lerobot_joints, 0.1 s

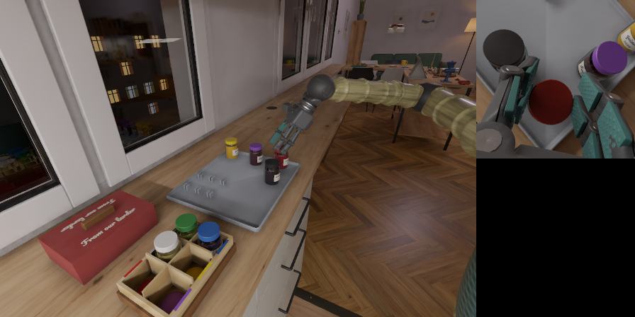R joints 115 91 76 129 88 66 15, 607 -425 1018, 52 23 -82, 41 -91 1, 49. Torso joints 581. Base. Camera 486 338 1363, 31 -83 -46, -94 -32 -4
{"j1.pos": 114.9, "j2.pos": 91.4, "j3.pos": 76.3, "j4.pos": 129.2, "j5.pos": 87.8, "j6.pos": 65.8, "j7.pos": 15.0, "grip.pos": 44, "t1.pos": 581.0, "forward.pos": 0.0, "left.pos": 0.0, "turn_left.pos": 0.0}

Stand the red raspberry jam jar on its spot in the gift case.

{"j1.pos": 117.9, "j2.pos": 88.9, "j3.pos": 78.5, "j4.pos": 128.3, "j5.pos": 90.7, "j6.pos": 69.4, "j7.pos": 16.6, "grip.pos": 31, "t1.pos": 581.2, "forward.pos": 0.1, "left.pos": 0.0, "turn_left.pos": 0.0}
